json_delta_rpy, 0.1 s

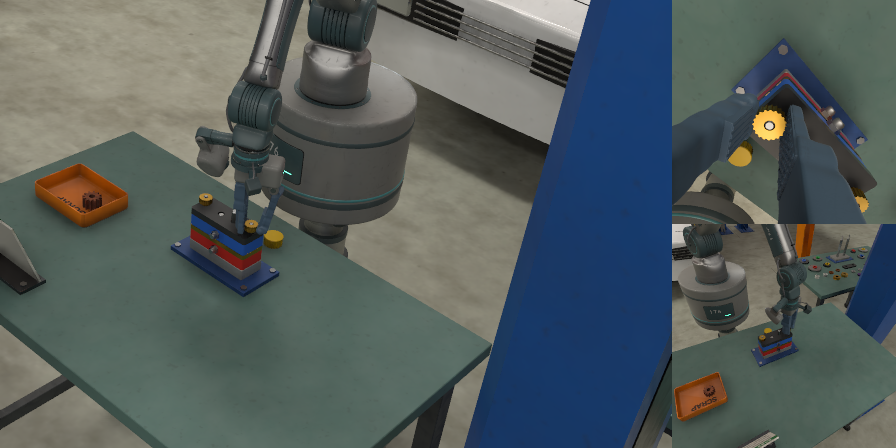R 451 274 120, 0 0 -100, 68 -74 0, 23. Base. Camera 1369 1477 1170, -57 -60 -56, -77 62 12

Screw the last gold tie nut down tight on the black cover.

{"arm": {"grip": 0.38}}
